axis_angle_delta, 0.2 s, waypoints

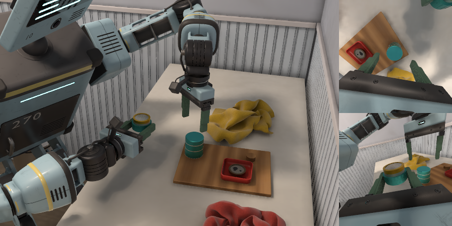R 404 155 135, -22 98 -1, 98 22 1, 55. L 489 283 132, -1 -2 -100, -96 26 0, 85. Base. Camera 1110 -457 719, -60 62 -50, 71 70 1

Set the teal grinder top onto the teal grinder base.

right position: 0.0 0.0 0.0; gripper: 4.4
left position: 0.3 0.3 -2.0; rotation: 0.45 -0.89 0.01 0.4
base: 0.0 0.0 0.0
